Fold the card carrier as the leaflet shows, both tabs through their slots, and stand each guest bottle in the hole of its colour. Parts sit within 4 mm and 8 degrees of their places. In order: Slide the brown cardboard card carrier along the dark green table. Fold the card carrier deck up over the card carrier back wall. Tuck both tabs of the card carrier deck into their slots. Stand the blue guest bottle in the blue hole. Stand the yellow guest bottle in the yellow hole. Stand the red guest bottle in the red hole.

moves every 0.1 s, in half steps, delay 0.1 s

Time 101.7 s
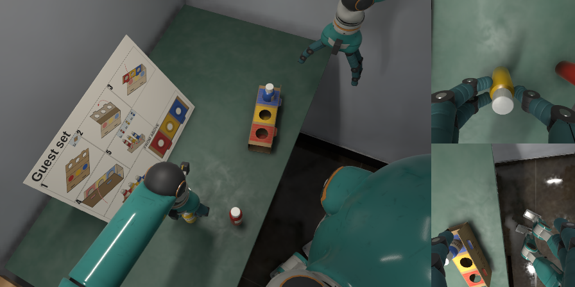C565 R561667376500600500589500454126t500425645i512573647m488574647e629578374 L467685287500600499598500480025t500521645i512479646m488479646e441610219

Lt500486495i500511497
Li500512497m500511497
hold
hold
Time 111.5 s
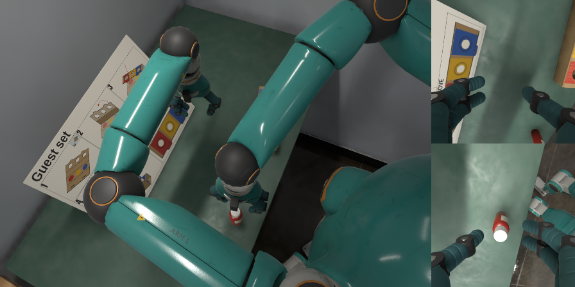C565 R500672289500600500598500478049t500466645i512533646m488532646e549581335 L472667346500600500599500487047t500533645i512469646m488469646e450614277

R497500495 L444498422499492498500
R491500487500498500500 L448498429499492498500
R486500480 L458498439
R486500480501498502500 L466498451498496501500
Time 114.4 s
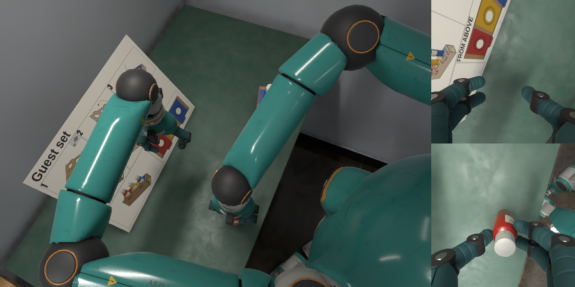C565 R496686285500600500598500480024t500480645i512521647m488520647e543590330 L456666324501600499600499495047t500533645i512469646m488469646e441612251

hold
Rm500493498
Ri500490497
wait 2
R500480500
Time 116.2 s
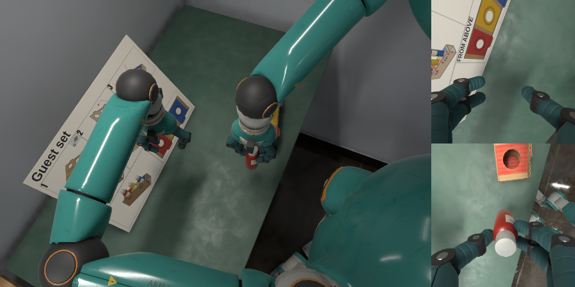C565 R509666319499600500598501480023t500481645i512521647m488520646e565577354 L456666324501600500600499495047t500533645i512469646m488469646e441612251

R531500586
R528502578
R523506564e538504527
R514514541e520506515
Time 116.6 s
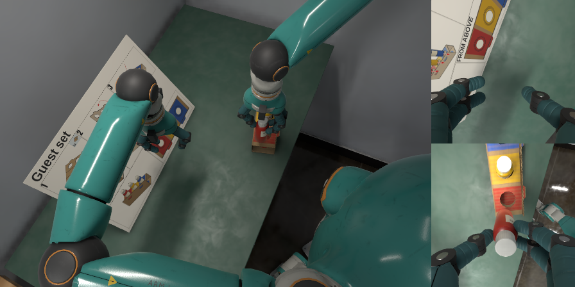C565 R515666337499600500598500480023t500481645i512521647m488520646e577579365 L456666324501600500600499495047t500533645i512469646m488469646e441612251

R506520520e507510510
R501514509e503504505
Re497502500
hold
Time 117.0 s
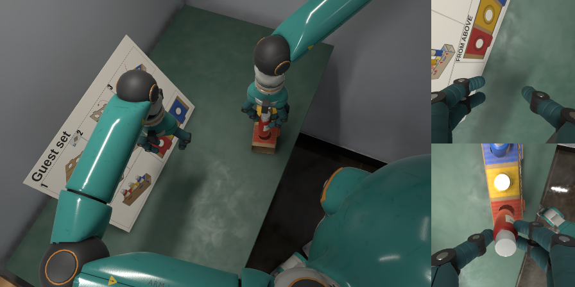C565 R517670342500600500598500480023t500481645i512521647m488520646e580581367 L456666324501600499600499495047t500533645i512469646m488469646e440613251

hold
hold
hold
R506502501500494500500
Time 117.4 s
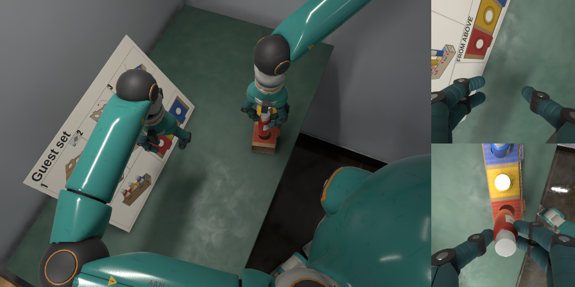C565 R517670342500600500598500480023t500481645i512521647m488520646e580580367 L456666324501600499600499495047t500533645i512469646m488469646e441612251

R509508503500490500500
R507520503500492500500 L500500500
R503534500
R500542500
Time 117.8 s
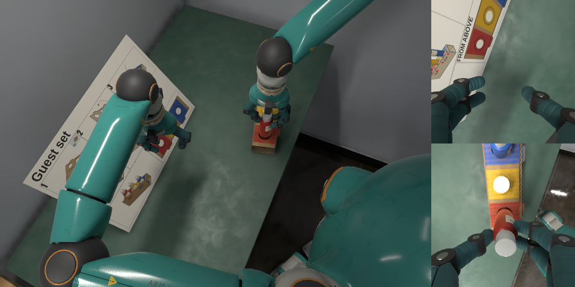C565 R518673342500600500599500485023t500481645i512521647m488520646e580581368 L456666324501600500600499495047t500533645i512469646m488469646e441612251

R500544500
R500542500
R500536500
R500528500
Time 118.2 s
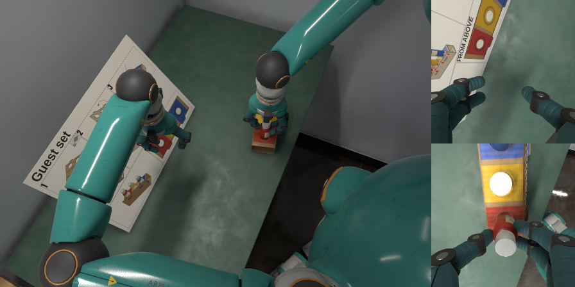C565 R518682342500600500599500485023t500481645i512521647m488520646e578586369 L456666324501600499600499495047t500533645i512469646m488469646e441612251

R498520501
R500512500
hold
hold
R500500500
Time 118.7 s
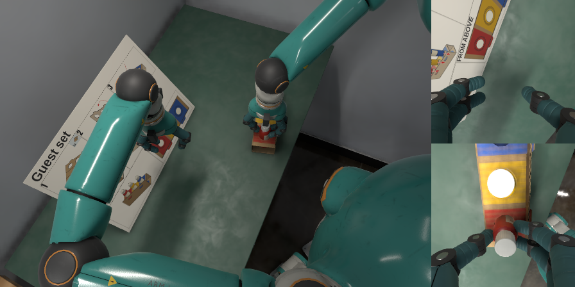C565 R518686342500600500599500485023t500481645i512521647m488520646e576589369 L456666324501600500600499495047t500533645i512469646m488469646e441612251

hold
hold
hold
R500500500
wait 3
Rt500513495m500489496
Rt500506498i500494498m500495498
Rt500499500i500501500m500501500
Rt500498500i500502500m500502500
Rt500498500i500503500m500503500
Rt500498500
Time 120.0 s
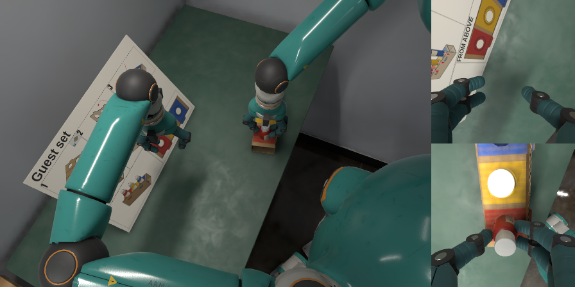C565 R518686342500600500599500485027t500478646i512523647m488522646e576589369 L456666324501600500600499495047t500533645i512469646m488469646e441612251

Rt500499500i500501500m500501500
R500498500t500491500i500508500m500508500
R502492499t500490500m500509500
R502478499
R500460500m500504500
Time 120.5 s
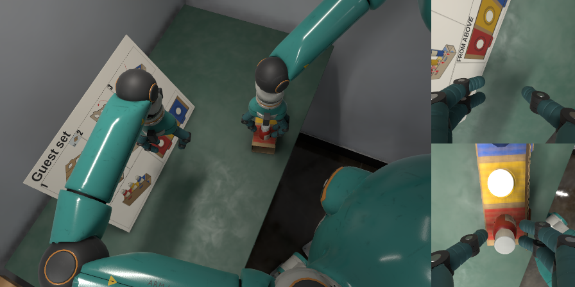C565 R518684342500600500599500485043t500470646i512530647m488529647e577588369 L456666324501600499600499495047t500533645i512469646m488469646e441612251

R500440500
R500422500
R500416500t500491500i500509500m500509500
R500420500t500483500i500517500m500517500
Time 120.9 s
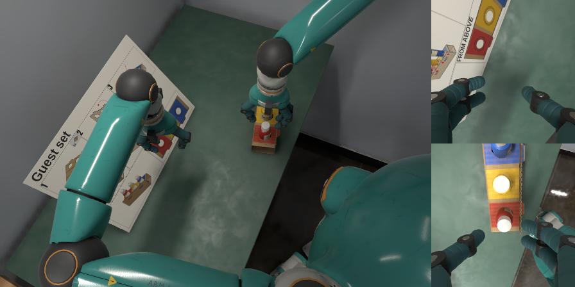C565 R518670342499600500599501485047t500467646i512532647m488531647e581582368 L456666324501600500600499495047t500533645i512469646m488469646e441612251

R500430500t500480500i500520500m500521500
R500446500m500515500e515472490
R500466500
hold
